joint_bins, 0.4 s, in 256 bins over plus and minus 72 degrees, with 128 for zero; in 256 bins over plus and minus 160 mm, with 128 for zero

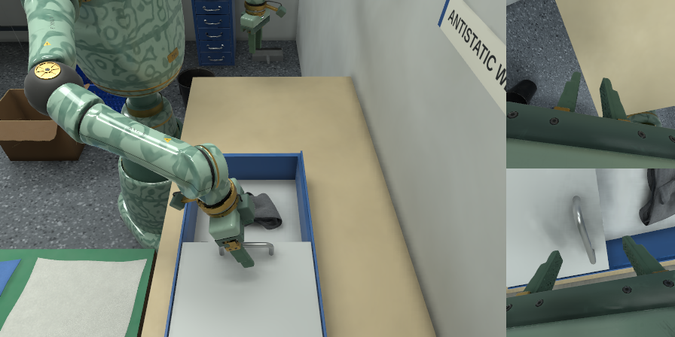R joints 71 58 -76 57 -107 71 -45, 573 -499 148, 32 13 -94, -36 93 1, 88. L joints 77 60 -99 131 96 -94 93, 322 237 138, -1 0 -100, -17 -99 0, 30. Torso joints 396. Base. Camera 733 -886 774, -25 65 -72, 94 35 -1

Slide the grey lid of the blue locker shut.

126 124 128 121 130 126 125 205 128 128 128 128 128 128 128 69 128 128 128 128
